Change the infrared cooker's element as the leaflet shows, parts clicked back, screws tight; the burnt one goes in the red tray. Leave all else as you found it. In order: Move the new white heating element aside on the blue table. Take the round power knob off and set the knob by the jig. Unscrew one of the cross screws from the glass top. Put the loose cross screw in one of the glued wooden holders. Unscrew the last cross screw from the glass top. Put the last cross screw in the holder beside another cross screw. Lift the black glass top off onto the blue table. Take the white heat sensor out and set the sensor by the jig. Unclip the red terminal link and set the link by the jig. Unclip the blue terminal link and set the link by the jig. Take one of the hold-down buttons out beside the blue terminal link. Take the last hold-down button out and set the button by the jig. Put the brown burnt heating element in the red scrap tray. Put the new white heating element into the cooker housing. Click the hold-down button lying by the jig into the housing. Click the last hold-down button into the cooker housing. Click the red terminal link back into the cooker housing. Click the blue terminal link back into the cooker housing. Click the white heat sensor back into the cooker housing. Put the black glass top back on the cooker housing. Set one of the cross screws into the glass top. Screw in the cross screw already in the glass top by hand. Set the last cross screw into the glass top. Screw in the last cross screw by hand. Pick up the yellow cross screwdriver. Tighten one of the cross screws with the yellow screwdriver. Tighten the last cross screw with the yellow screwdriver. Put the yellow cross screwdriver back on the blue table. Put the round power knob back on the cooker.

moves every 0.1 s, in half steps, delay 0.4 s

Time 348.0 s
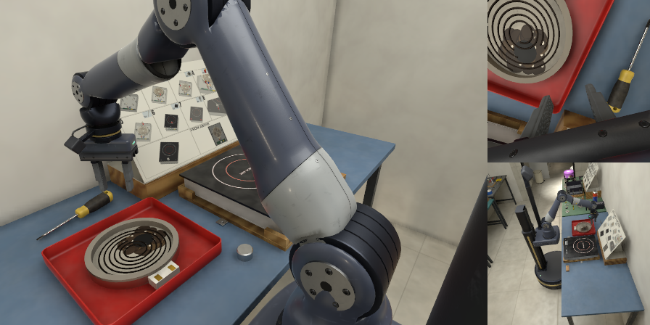C526 R427593400499600500400499497050e487497356

R605500467499472498500
R607500471499472498500
R605498471500472500500
R605498471500472500500
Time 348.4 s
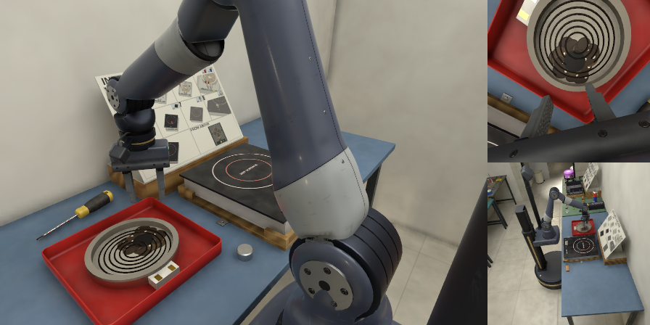C526 R449593390499600500403499476050e501487347

R605500471499472498500
R603500472499472498500
R601502473502470499500
R585520477502470499500
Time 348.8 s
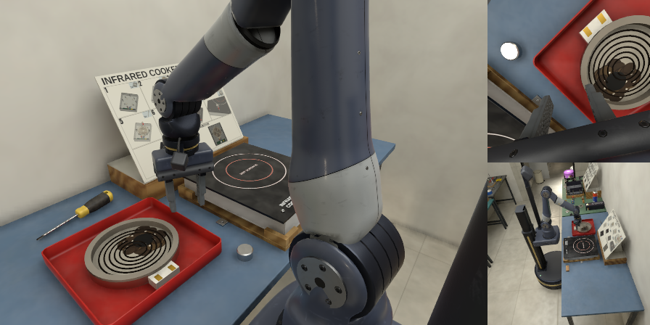C526 R472593383499600500410499456050e516481338

R562542484499472498500
R536570492499472498500
R514586497499474498500
R502558499499484498500
